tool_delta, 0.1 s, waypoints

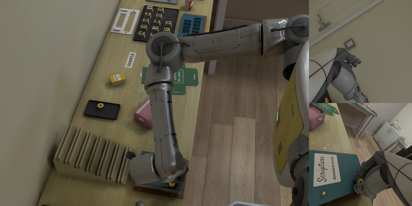R 65 1126 633, 0 100 0, 80 0 60, 11, tips 16 36 134, 26 58 134, 7 68 136, -11 47 60. L -67 806 351, -67 -12 73, 74 2 68, 104, tips 9 10 133, 25 -112 135, 6 -113 135, -11 -113 131. Base. Camera 1176, 1 76 65, 100 -1 0

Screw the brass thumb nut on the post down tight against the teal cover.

R496501502500500501503t500498500i500501500m500502500r500499500 L500500500500500500500 B501500500
